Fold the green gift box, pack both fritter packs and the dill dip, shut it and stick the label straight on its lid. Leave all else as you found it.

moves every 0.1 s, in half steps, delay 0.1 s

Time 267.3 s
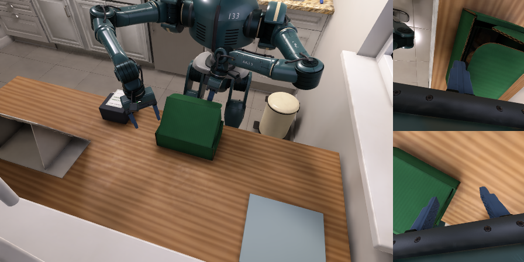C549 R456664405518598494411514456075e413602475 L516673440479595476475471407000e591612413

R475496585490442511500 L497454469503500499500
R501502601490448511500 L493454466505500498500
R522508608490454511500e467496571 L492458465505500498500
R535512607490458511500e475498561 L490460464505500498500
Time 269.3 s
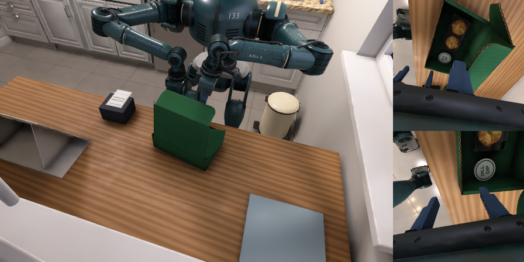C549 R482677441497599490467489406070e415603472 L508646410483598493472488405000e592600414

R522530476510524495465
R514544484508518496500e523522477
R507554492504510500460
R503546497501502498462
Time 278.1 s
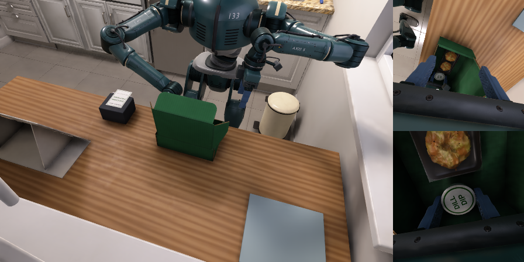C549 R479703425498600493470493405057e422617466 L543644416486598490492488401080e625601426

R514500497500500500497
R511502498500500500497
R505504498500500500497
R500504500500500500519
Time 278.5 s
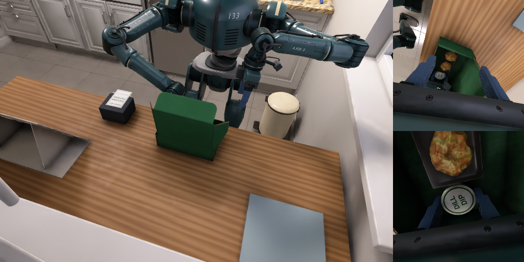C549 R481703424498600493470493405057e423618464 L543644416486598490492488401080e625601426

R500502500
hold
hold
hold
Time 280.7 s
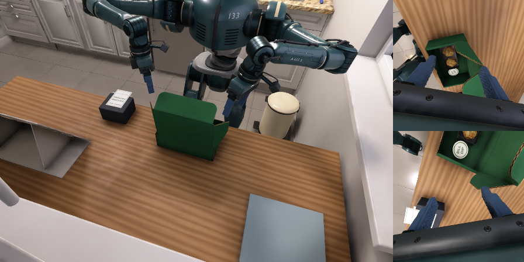C549 R456644430512598487536483408081e402596496 L533639397480598500432486428080e614602420

R495470392505474493500 L474492450497552501500
R502496403505482493500 L477508459497544501500
R506522426504488495500 L482530474498532499500
R508552456501492498500 L485556488498518499500
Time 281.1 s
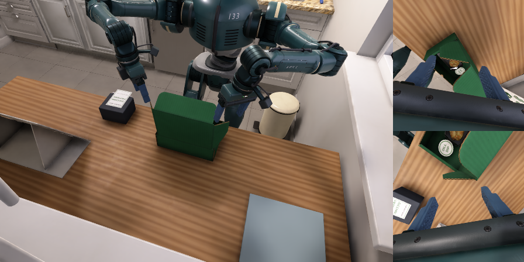C549 R455639410519598493550484415081e410594482 L527639388480598506412485456080e604602417

R508574484 L490574498
R509570499 L494568504499502502500
R506554500500500500500 L496552505
R504528500 L497528503
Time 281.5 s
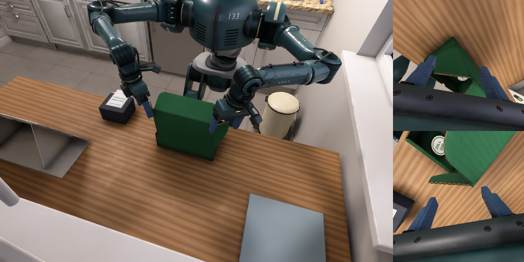C549 R457653406520598494552484416081e412600477 L525652387480598507409484461080e603609416

R502510501
hold
hold
R505508510500500500489 L503508510500500500490
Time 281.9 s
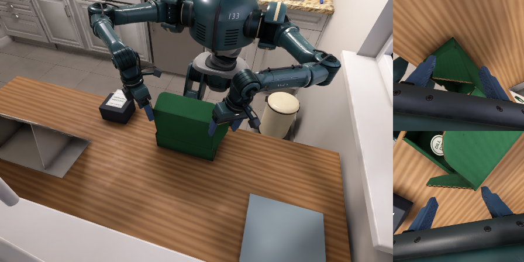C549 R457655406520598494553484416081e412601476 L525655387480598506409484461080e603611416

R509516521 L503518520
R514526531 L503526533e516508504
R519530535500502500500 L499530538e514504503
R529526526 L486526533
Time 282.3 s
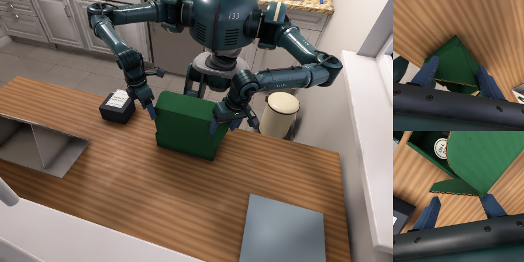C549 R460659411519598494553484416070e411602478 L525659392480598506409484461070e605612416

R536518511 L473516526
R542510501e516494480 L463508525
R546504498 L460504528
R547502500 L462504527
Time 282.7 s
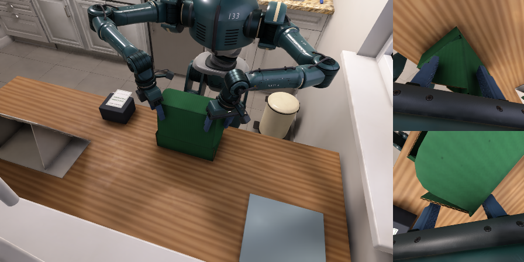C549 R467662413519598494552485416070e411603477 L519662398480598506409484461070e603613416

R541504504 L471506526
R527510512 L487510525
R516516521 L500516528
R509524527 L509524529
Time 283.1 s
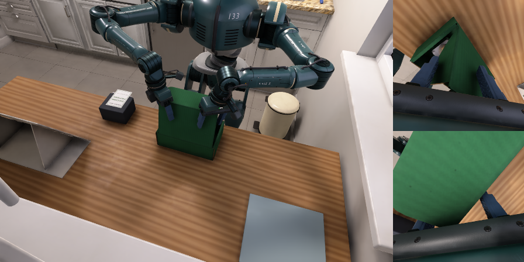C549 R475664415519598494552485416070e414603474 L515664404481598506409485461070e599613415

R507528528 L512530526
R502526522 L511526517
R500522517501500498500 L509520510500502500500
R499514508 L505510504
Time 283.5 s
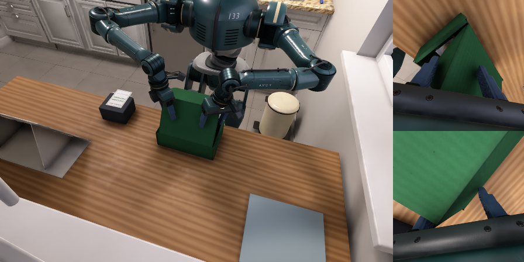C549 R476669420519598493552484416070e412605476 L517669408480598506409484461071e602616416

hold
hold
R502508507501500503510 L502506507501500498510
R503516516502500505500 L503514514499500497500
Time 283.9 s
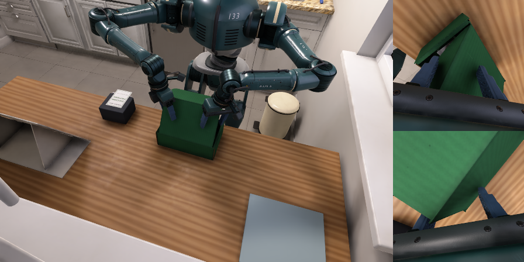C549 R476670420520598493552484416070e412606476 L518670409481598506409484462071e603617416

R502526522503500510500 L509526521496500492500
R501534526503500514500 L516534521497500486500
R500540523508500520500 L515538518494500481500e479496494
R498540518509500522500 L513540511493500478500e469496493
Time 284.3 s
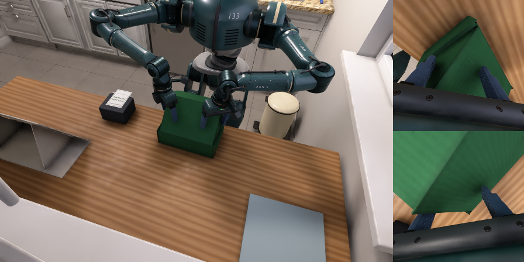C549 R476676425512599495553489416080e412606475 L520676413488599504408490462081e602618416

R495532509506500517500 L507530505495500483500e472500494
R494518504 L504516501e488504498
R493492495500500496500 L502488494502498505500
R491470490495500483500 L502466488506498517500
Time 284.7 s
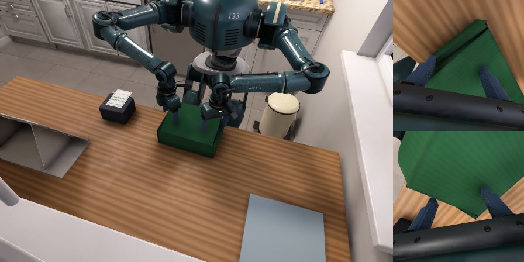C549 R476681427504600499554497416080e416607471 L521680414497600501407497462081e597618415

R486452486493500478500 L502450482506500524500
R484444486493500478500e470486540 L506444477505500521500
R479432488497500486500e479474533 L513432477503500514500
R475424493498502493500 L518424481
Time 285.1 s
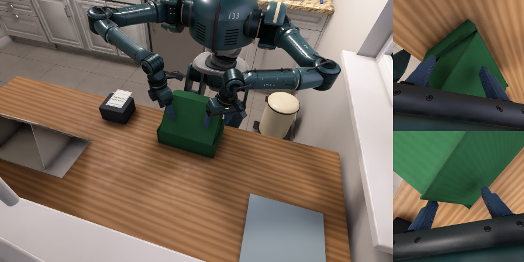C549 R473670424519598494552485416080e410605479 L523669410482598505409485461081e606616417

R474422497501504498500 L521420484502500501500
R472426494502510501510 L517424487500498500461
R477446487506528500500 L512440496498492499500
R482468479509548499500 L507460509499484497500
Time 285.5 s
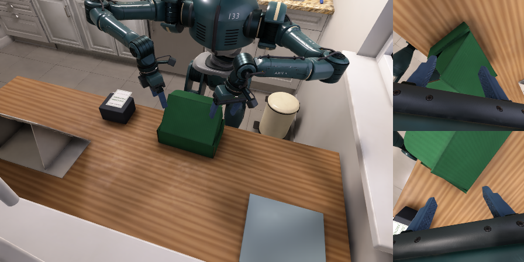C549 R467654423520598493547485413089e407599484 L526653407480598505410484461073e610610418

R485484471511562500500 L503470516497480497500
R486490467513570500500e515484482 L499476519495480496500
R488492468513572499500e518480481 L499478519497480497500
R488492468513572499500 L499478521496480499500
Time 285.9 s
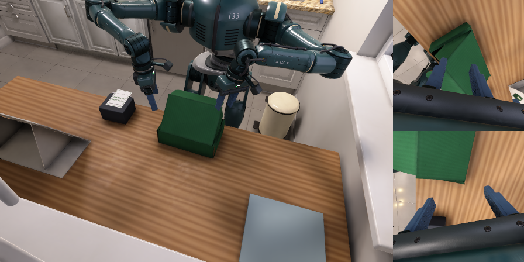C549 R464650417518598494502493400090e409596482 L527647411482598500416485449042e610606419

R488494468513570499500 L499476521496480499500
R491496467513570500500 L499476521495480496500e491470501
R501502468513572499500 L499478521495480496500
R511510470511572498500 L497478520496480499527
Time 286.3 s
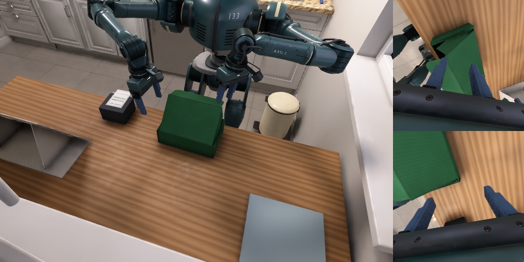C549 R462649410516599495452503413090e413593478 L527642415485599494424485437042e610601419

R524522470512570496500 L494482517496480499500
R533530469510570495500 L489488517496478499500
R541538470510572495500e531504467 L481496517496478499500
R546540472511572493500e533504467 L476502514496480500500
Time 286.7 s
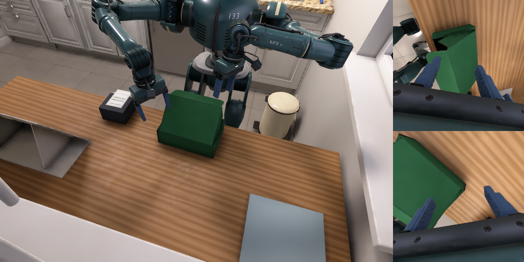C549 R468654404517598496415512449090e419594471 L525639419487599489435483426068e607597418

R549542471511572493500e536508466 L469506514495480502500
R546542472511570493500e536514466 L467512514497480503500
R544546474510566495500e537512469 L465514513497480501500
R538550478508558495500e531518473 L464514512496480500500
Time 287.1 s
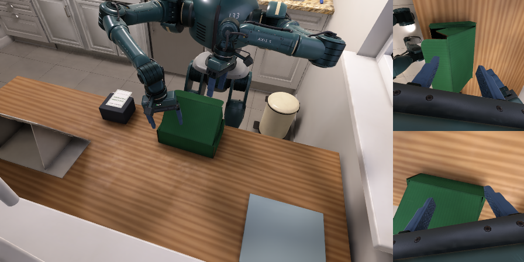C549 R478663398519598495402519500090e427595464 L519641422489598484447480418069e599595417

R531558486506544496500 L464512512495480502500
R519570494503528497500 L464512512495480502500
R511578500501514498500 L464512512495480502500
R505582504 L465512513497480503500
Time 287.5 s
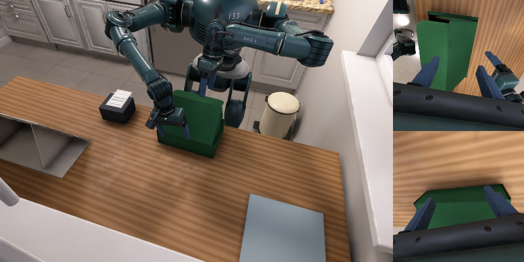C549 R484677395520598494407521529090e432601459 L511643424491597479460477411069e589594415

R502568505 L472510511497484503500
R502550505 L480508508497488501500
R501526503 L490504503
L497502501
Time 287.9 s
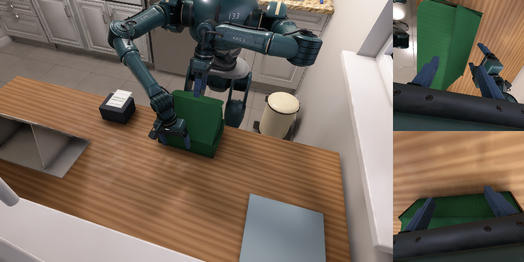C549 R484690396520598494407521530090e433608457 L506645426492597475471474408069e581593415

hold
hold
R500500506 L502510507
R502502511 L503522514
R504504518500502500500 L507536522
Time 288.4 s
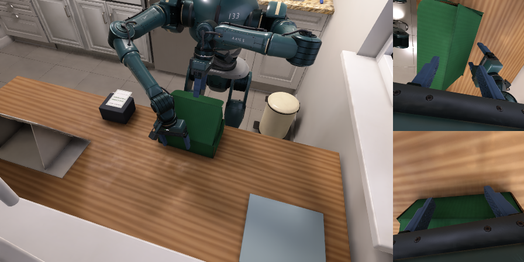C549 R484690396520598494407521530090e433609457 L506646427492597475470474408069e581594415

R504504523 L510546529500502500500e497514497
R505504521500502500500 L510552529e497514497
R505502517 L507546522500502500500e495520496
R503502510 L503540510e495522496
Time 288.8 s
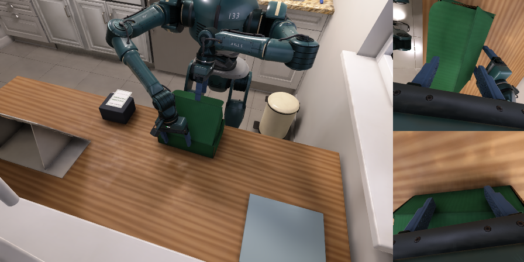C549 R485691401520598493407521531090e431608458 L508655432492597475470474408069e580597414

L499532497
R499502502 L495522485
L494514476
L491512471
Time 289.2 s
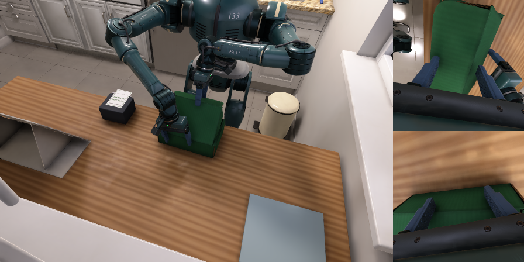C549 R485691402520598493407521531090e431607459 L508662432492597476469474408069e579601414

L490512469
L490510471
L493510474
L495514483
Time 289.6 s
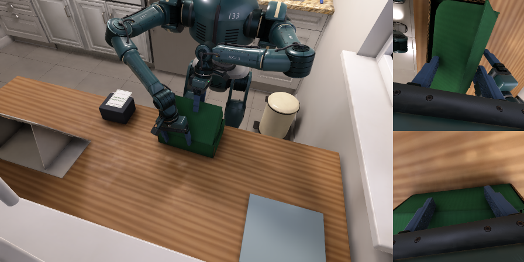C549 R485692402520598493407521531090e431607459 L506665426492597476469475408069e580602414

L498518493
L501522503
L503526510
L504530512
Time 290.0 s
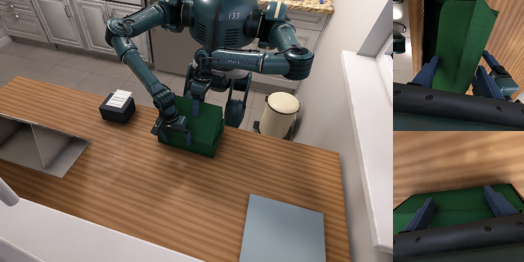C549 R485692402520598493407521531090e431607459 L505668424492597476469475408069e580605413

L504530512500500500500
L504530512503500499500
L503530510504500500500
L503532510507500498497
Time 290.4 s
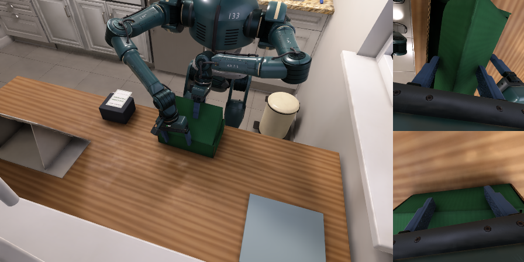C549 R485692402520598493407521531090e431607459 L506674427492597477469475408069e579608413

L504532512508500496500
L505530515513500494500
L506524517517500495500e500512500
L506520517519500494500
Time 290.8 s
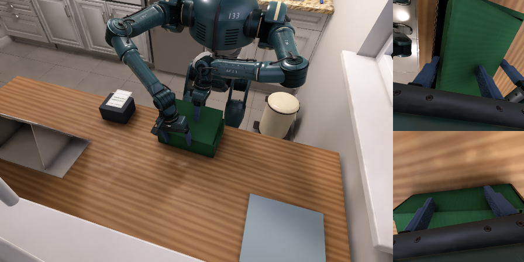C549 R485692402520598493407521531090e431608459 L507679430494598482469481407067e579612413

L506518517520500492500
L505520515517500494500
L506520513515500495500
L505518510512500496500
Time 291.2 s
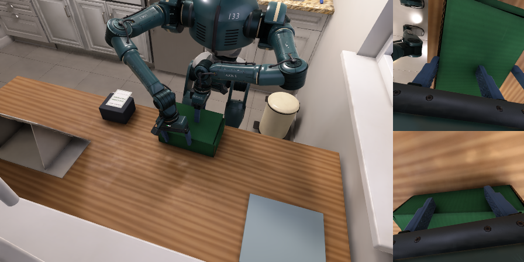C549 R485692402520598493407521531090e431608459 L508683432497600492469492405067e579614413

L504514508510500495500
L502508505
hold
hold
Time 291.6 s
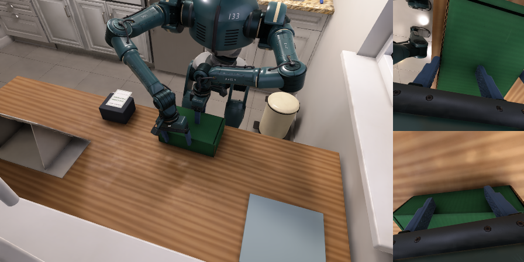C549 R485692402520598493407521531090e431608459 L508685433499600497469497405066e579616413

R498488493 L502488505
R494472487499498502460 L504474508502502501503
R479444488496492505460 L503452510
R463422497492486505460 L507442509500504500471
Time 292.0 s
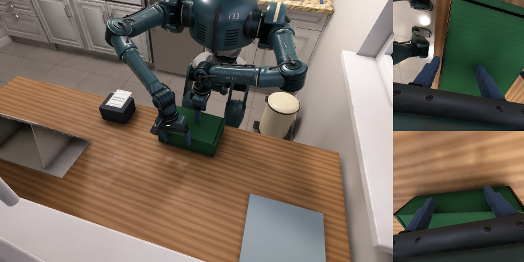C549 R485689401520598493407521530085e431606459 L508682434499600498468498405069e579615413

R446414514489484502460e451446546 L522444493496516500500
R433422531488484498467 L539452476490532503500
R430446551490490488500 L551460461487544506500
R426466569493494478500 L557464450487552506500
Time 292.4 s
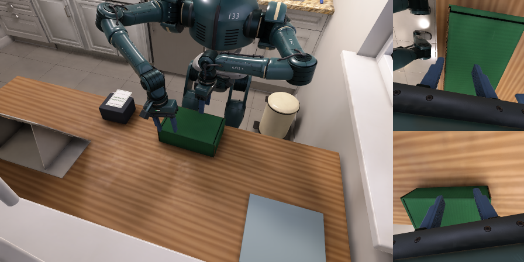C549 R474672403519597488404521519049e421597468 L513671433497600495457494410048e585608413

R421484582497498469500 L559466445486556503500
R421494586497502463500 L556466442487556501500
R422500591498502459500 L555468437488556498500e574482525
R422498591498502459500 L551468431490554492500
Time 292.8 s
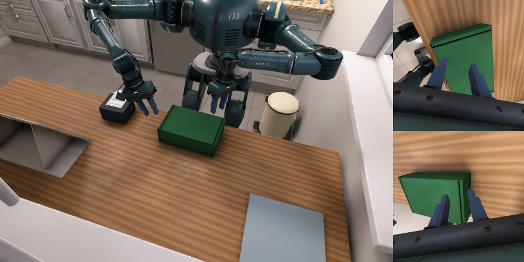C549 R457667419539591483410541515034e402602494 L525664422490599488426484435040e605605417

R420498590499502461500 L548468428490554486500
R418500589499502461500 L543470429492552482500
R420500590497502461500 L531478443493538485500
R421498586497502461500 L519486465495524490500
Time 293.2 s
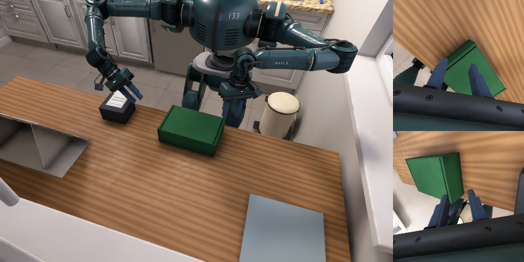C549 R440667439563576481426565515034e395610522 L535657407492599485405488470040e614602421

R438498571499502468500 L507494486
R454500549499500478500 L502498494498504499500
R478500526500500489500
R493500508501500496500
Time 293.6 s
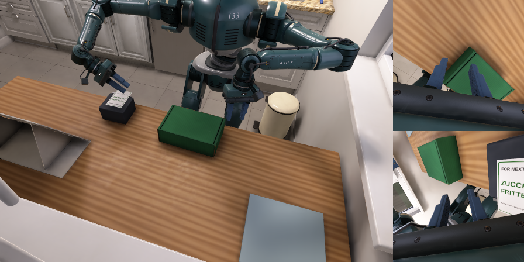C549 R426666454578558478443581515034e396613537 L538655402494599484402491481040e615601421

hold
hold
hold
B498496500
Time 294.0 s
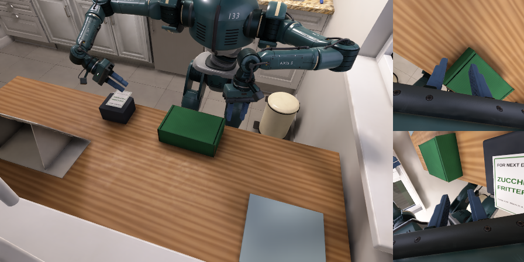C549 R425666455579557478445582515034e396613538 L538655402494598484402491481040e615601421

B495490500
L499500502 B491482501
B487476501
B485471501
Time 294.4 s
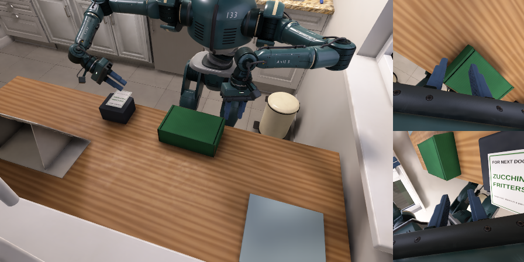C549 R422666458579557479445582515034e393613540 L535655405494598484402491481040e612601424

B483467501
B483466501
B483467501
B484469501
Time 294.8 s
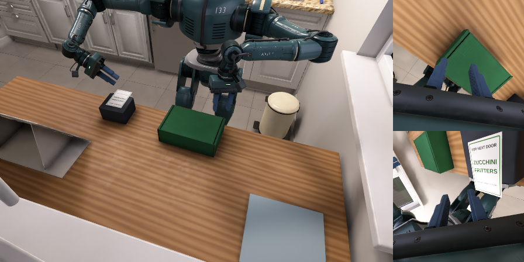C549 R411666468579557479445582515034e382613551 L524655416494598484402491480040e602601435

B486473501
B489478501
B492485501
B496493501
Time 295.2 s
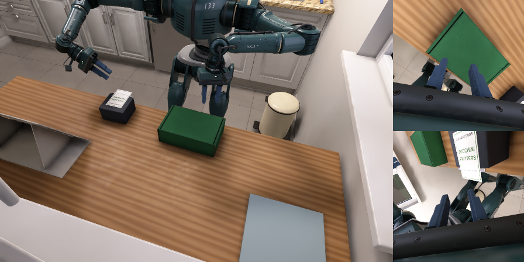C549 R402666477579557479445582515034e373613559 L515655425495598483402491480040e592601444

hold
hold
hold
hold
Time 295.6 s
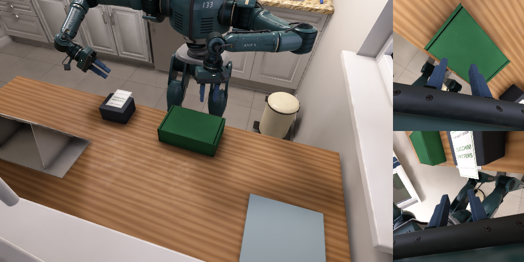C549 R401666478579557479445582515034e371613561 L514655426494598483402491480040e591601446

R500502500499500497500
R501512498497500490500
R501524496495500479500
R501540496492498463500
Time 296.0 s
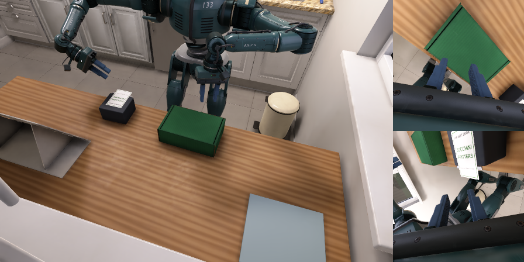C549 R401667478581555479447584514034e371614560 L514655427494598483402491480040e591601446

R500554494488498451500
R501560492486500446500
R501558492487502448500
R502546494490502458500
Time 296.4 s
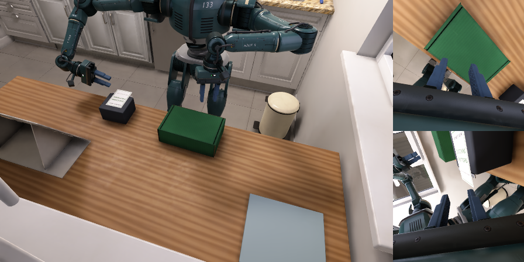C549 R401678477594524477477597506034e370620547 L514655427494598483402491480040e591601446

R502532494492500469500
R501516496495500485500
hold
hold
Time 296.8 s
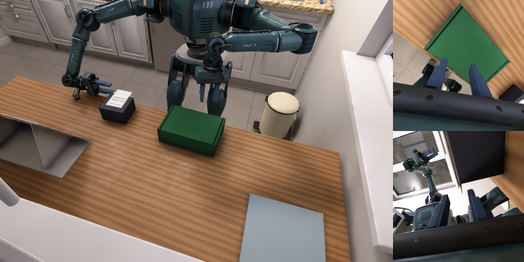C549 R401685476597500476500600500034e374632536 L514655427494598483402491480040e591601446

hold
hold
hold
R498500499
hold
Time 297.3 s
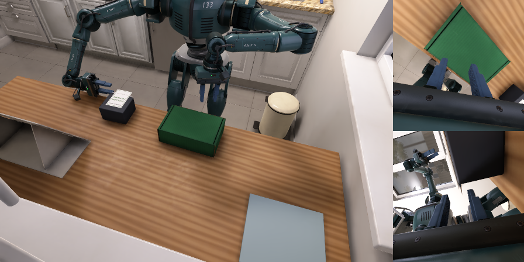C549 R401685476597500476500600500034e374632536 L514655427494598483402491480040e591601446

hold
hold
R506500500
R515500501
R524500498
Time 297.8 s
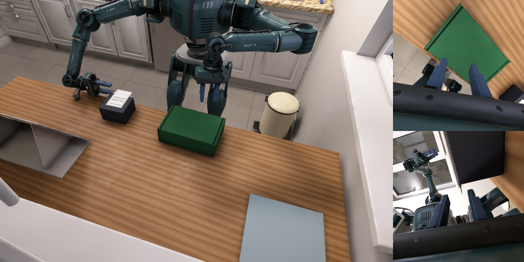C549 R402685476597500476500600500034e374632536 L514655427494598484402491480040e591601446

R529500496
R532502493
R532502493
R528500493
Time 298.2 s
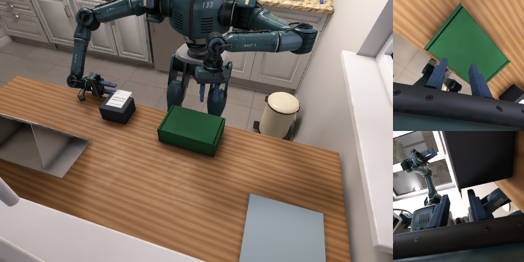C549 R408685475597500476500600500034e373631537 L514655427494598483402491480040e591601446

R517500495e500494496
R507500498500502500500
hold
hold
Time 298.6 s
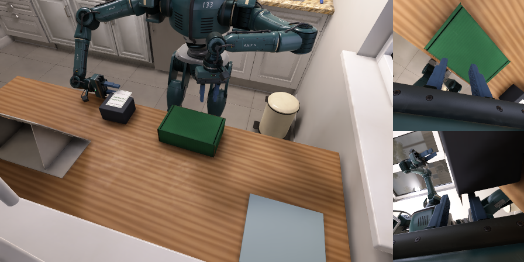C549 R412685474597500475500600500034e373630536 L514655427494598483402491480040e591601446

R500500500500500500466
hold
hold
hold
